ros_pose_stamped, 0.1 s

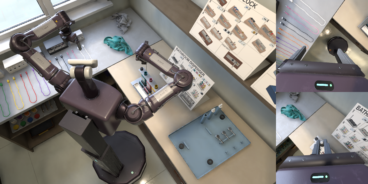R 550 -55 1109, 54 17 -82, 30 -95 0, 13. L 399 445 1179, 0 0 -100, 0 -100 0, 110. Base. Camera -271 -475 2190, 44 28 -86, 44 -89 -6
right_pose: {position: {x: 0.5500, y: -0.0554, z: 1.1091}, orientation: {x: -0.943, y: -0.147, z: -0.296, w: 0.045}}
right_gripper: {position: 0.0125}
left_pose: {position: {x: 0.3989, y: 0.4447, z: 1.1788}, orientation: {x: 1.000, y: 0.001, z: -0.001, w: 0.001}}
left_gripper: {position: 0.1100}
base: {forward: 0.0000, left: 0.0000, turn_left: 0.000}

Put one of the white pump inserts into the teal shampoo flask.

right_pose: {position: {x: 0.5534, y: -0.0420, z: 1.0966}, orientation: {x: -0.942, y: -0.148, z: -0.297, w: 0.047}}
right_gripper: {position: 0.0000}
left_pose: {position: {x: 0.3987, y: 0.4443, z: 1.1791}, orientation: {x: 1.000, y: 0.000, z: -0.001, w: 0.001}}
base: {forward: 0.0000, left: -0.0001, turn_left: 0.000}
